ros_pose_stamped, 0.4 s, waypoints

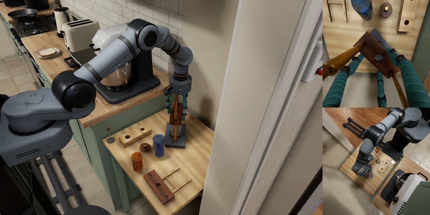R 649 34 172, -1 -1 -100, -83 56 0, 81. Base. Camera 184 -699 890, 35 70 -62, 89 -46 -1
pose: {position: {x: 0.6487, y: 0.0336, z: 0.1723}, orientation: {x: 0.468, y: -0.884, z: 0.002, w: 0.006}}
gripper: {position: 0.0809}
base: {forward: 0.0000, left: 0.0000, turn_left: 0.000}

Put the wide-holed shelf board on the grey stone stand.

pose: {position: {x: 0.6478, y: 0.0331, z: 0.1515}, orientation: {x: 0.468, y: -0.884, z: 0.002, w: 0.007}}
gripper: {position: 0.0733}
base: {forward: -0.0001, left: 0.0002, turn_left: 0.000}
